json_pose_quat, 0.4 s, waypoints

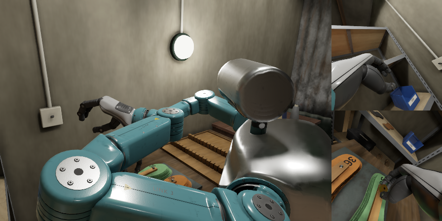R 536 -125 71, -1 -1 -100, 61 79 -1, 14, tips 12 31 124, 24 61 125, 5 59 124. L 506 124 393, 83 5 -55, -52 -25 -81, 31, tips 15 -24 124, 24 -70 125, 6 -70 125. Base. Camera 101 594 614, 35 -89 -30, -93 -37 0
{"right": {"position": [0.536, -0.125, 0.071], "rotation": [0.002, -0.324, -0.946, 0.004], "gripper": 0.014, "thumb": [0.012, 0.031, 0.124], "index": [0.024, 0.061, 0.125], "middle": [0.005, 0.059, 0.124]}, "left": {"position": [0.506, 0.124, 0.393], "rotation": [0.305, -0.704, 0.529, -0.362], "gripper": 0.031, "thumb": [0.015, -0.024, 0.124], "index": [0.024, -0.070, 0.125], "middle": [0.006, -0.070, 0.125]}, "base": [0.000, 0.000, 0.000]}

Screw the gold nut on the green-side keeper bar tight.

{"right": {"position": [0.535, -0.123, 0.072], "rotation": [0.002, -0.613, -0.790, 0.003], "gripper": 0.000, "thumb": [0.018, 0.052, 0.116], "index": [0.022, 0.051, 0.122], "middle": [0.006, 0.051, 0.120]}, "left": {"position": [0.507, 0.125, 0.392], "thumb": [0.015, -0.023, 0.125], "index": [0.024, -0.070, 0.126]}}
